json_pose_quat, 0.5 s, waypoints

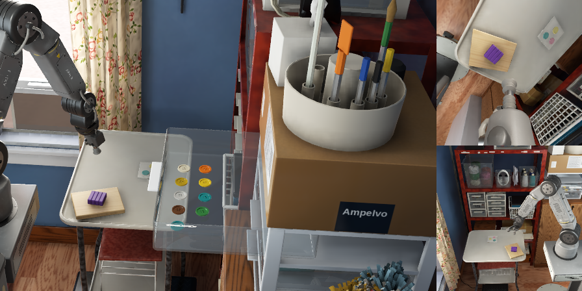R 394 -234 951, 20 -19 -96, 75 -61 27, 40. Base. Camera -1229 -509 2063, 83 -4 -55, -1 -100 6
{"arm": {"position": [0.394, -0.234, 0.951], "rotation": [0.129, 0.895, 0.424, 0.051], "gripper": 0.040}, "base": [0.000, 0.000, 0.000]}

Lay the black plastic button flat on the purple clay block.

{"arm": {"position": [0.293, -0.311, 1.109], "rotation": [0.190, 0.921, 0.336, 0.056]}}
